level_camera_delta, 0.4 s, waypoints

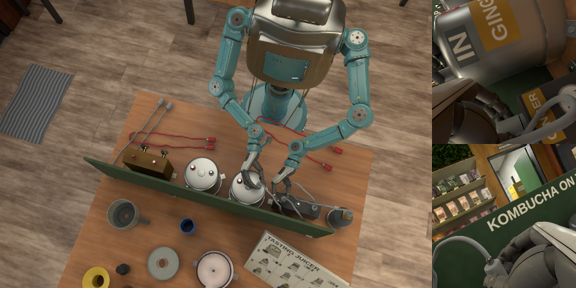R 110 1419 308, 45 28 -85, -85 -16 -50, 17, tips 22 32 124, 21 66 126, 6 64 126. L 223 1491 260, 21 37 -90, 96 11 26, 16, tips 12 -35 123, 24 -66 127, 6 -66 128. Base. Camera 2409, -5 94 32, 100 5 0

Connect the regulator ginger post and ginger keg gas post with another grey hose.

R496499510500500500506t500498499i500504499m502504499 L496500509500501500517t503513501i497494499m499495497 B500500500
